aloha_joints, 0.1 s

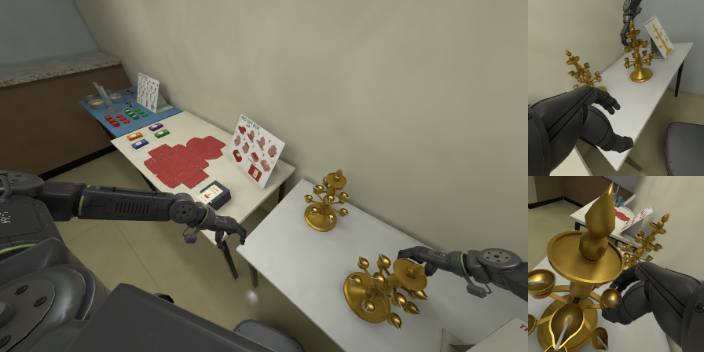R joints 71 67 -111 76 145 -43 -74, 451 -359 964, -20 16 -97, 63 78 0, 30, tips 13 17 105, 20 59 105, 6 59 105, -8 34 48, -18 34 43. L joints 78 79 -118 126 95 -24 -14, 323 198 1024, -26 -22 -94, -64 77 0, 50, tips 13 -8 105, 20 -70 105, 5 -71 105, -8 -34 55, -18 -33 50. Torso joints 911. Base. Camera 130 25 1583, 66 22 -72, 32 -95 0
[1.368, 1.373, -2.059, 2.194, 1.658, -0.421, -0.243, 0.62, 0.013, -0.008, 0.105, 0.020, -0.070, 0.105, 0.005, -0.071, 0.105, -0.008, -0.034, 0.055, -0.018, -0.033, 0.050, 1.239, 1.167, -1.932, 1.331, 2.535, -0.748, -1.293, 0.37, 0.013, 0.017, 0.105, 0.020, 0.059, 0.105, 0.006, 0.059, 0.105, -0.008, 0.034, 0.048, -0.018, 0.034, 0.043, 0.911, 0.000, 0.000, 0.000]

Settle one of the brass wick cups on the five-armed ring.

[1.368, 1.373, -2.059, 2.194, 1.658, -0.421, -0.243, 0.62, 0.013, -0.008, 0.105, 0.020, -0.070, 0.105, 0.005, -0.071, 0.105, -0.008, -0.034, 0.055, -0.017, -0.033, 0.050, 1.239, 1.171, -1.932, 1.336, 2.535, -0.741, -1.286, 0.22, 0.013, 0.023, 0.104, 0.020, 0.056, 0.105, 0.006, 0.057, 0.105, -0.008, 0.035, 0.047, -0.018, 0.035, 0.043, 0.911, 0.000, 0.000, 0.000]
